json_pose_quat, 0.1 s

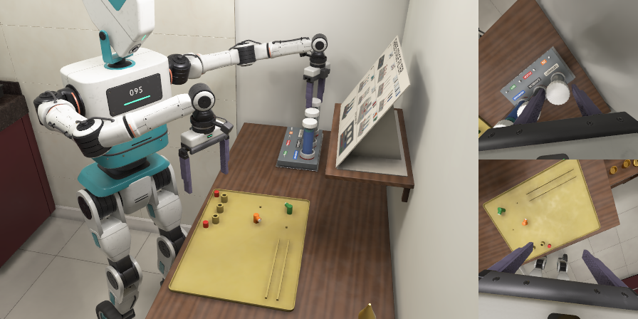R 508 -15 252, 0 0 -100, 0 -100 0, 128. L 319 744 185, 0 0 -100, -6 100 0, 69. Base. Camera 1353 -687 985, -62 58 -53, 69 72 -1
{"right": {"position": [0.508, -0.015, 0.252], "rotation": [0.000, 1.000, 0.000, 0.000], "gripper": 0.128}, "left": {"position": [0.319, 0.744, 0.185], "rotation": [0.002, 0.031, -1.000, 0.001], "gripper": 0.069}, "base": [0.000, 0.000, 0.000]}

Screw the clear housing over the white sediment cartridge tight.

{"left": {"position": [0.319, 0.744, 0.186], "rotation": [0.002, -0.043, -0.999, 0.001], "gripper": 0.051}}
